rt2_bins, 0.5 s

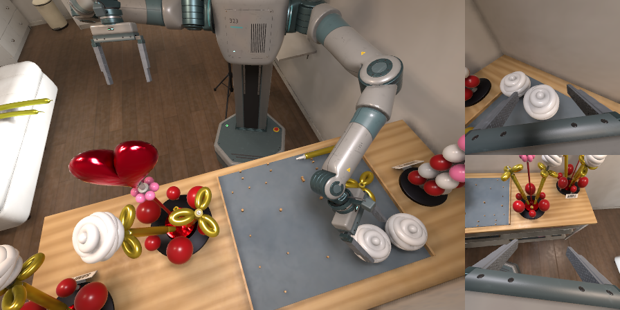R 474 -378 396, 49 9 -87, 18 -98 0, 128. L 837 471 154, 32 71 -63, 91 -42 0, 128. Base. Camera 1026 101 882, -51 -13 -85, -15 99 -6

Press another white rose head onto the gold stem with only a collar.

0 128 128 128 128 128 128 0 128 141 124 132 126 136 0 128 128 128
